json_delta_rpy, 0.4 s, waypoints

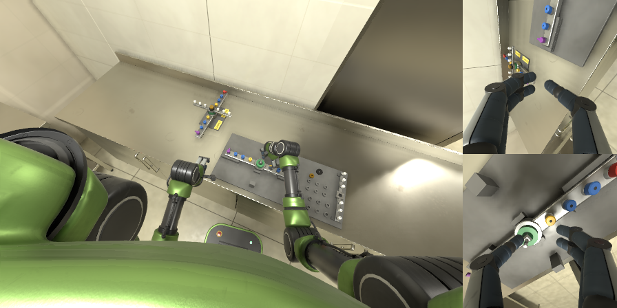R 534 -77 113, -1 -3 -100, -67 -74 3, 52, tips 0 -35 146, 12 34 147, -12 34 147. L 394 221 212, 77 0 -64, -64 0 -77, 13, tips 0 16 145, 12 -14 146, -12 -14 146. Base. Camera 95 17 941, 46 12 -88, 24 -97 0

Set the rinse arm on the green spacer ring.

{"right": {"position": {"x": -20.6, "y": -135.8, "z": -8.1}, "rotation": {"roll": 0.7, "pitch": 0.1, "yaw": 11.1}, "grip": 0.39, "thumb": {"thumb_x": 0.0, "thumb_y": 0.5, "thumb_z": -0.2}, "index": {"index_x": 0.0, "index_y": -1.6, "index_z": 0.0}, "middle": {"middle_x": 0.0, "middle_y": -1.5, "middle_z": 0.0}}, "left": {"position": {"x": 0.1, "y": -0.7, "z": 0.1}, "rotation": {"roll": 0.1, "pitch": 0.0, "yaw": 0.0}, "grip": 0.11, "thumb": {"thumb_x": 0.0, "thumb_y": 0.3, "thumb_z": 0.1}, "index": {"index_x": 0.0, "index_y": -0.4, "index_z": 0.1}, "middle": {"middle_x": 0.0, "middle_y": -0.4, "middle_z": 0.1}}, "base": {"forward": -0.1, "left": 0.0, "turn_left": 0.0}}
